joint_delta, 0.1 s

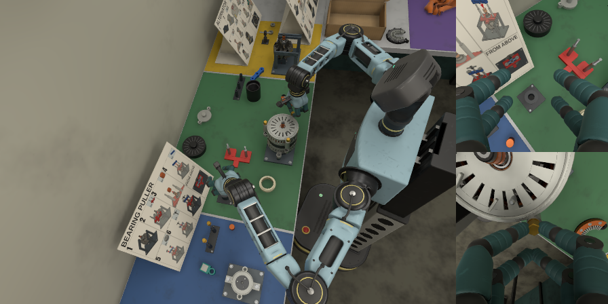R joints 83 44 -79 122 -89 102 -69, 374 -133 173, -5 -7 -100, 83 -56 0, 7, tips 18 -10 130, 19 14 130, -19 5 130, -19 -5 130. L joints 81 91 -75 126 -95 53 -77, 494 299 235, 61 -28 -74, -42 -91 0, 47, tips 19 32 131, 19 -32 131, -19 -32 131, -19 32 131. Torso joints 707. Base. Camera 168 585 1198, 32 -36 -88, -87 -48 -12

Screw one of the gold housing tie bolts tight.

R517503488502516491565493t501521488i500468481m500471479r500529479 L502500502501502504500500t500500500i500500500m500500500r500500500 T498 B500500500
